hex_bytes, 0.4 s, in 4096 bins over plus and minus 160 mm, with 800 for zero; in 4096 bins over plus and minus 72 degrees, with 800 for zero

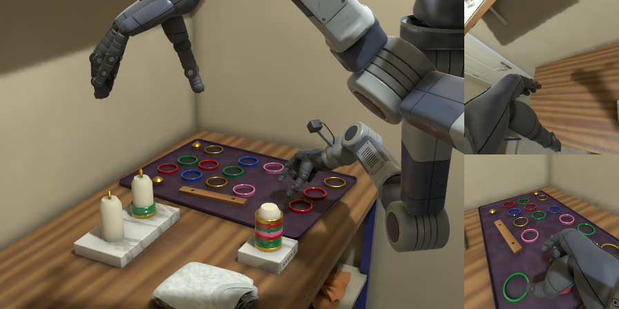R 129 642 1287, -61 79 -11, -17 0 98, 44, tips 15 6 124, 15 87 125, 6 44 74, -10 41 66, -22 39 59. L -105 213 718, 0 100 0, 100 0 1, 96, tips 15 12 123, 21 -106 124, 4 -106 125, -13 -107 122, -28 -104 102. Base. Camera 721, 0 40 92, 100 1 0

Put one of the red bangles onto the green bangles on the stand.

4A07EA57780D8047EE898800800800800800800800800800800800800800800800800800800800800800000800800800800800800800800800800800800800800800800800800
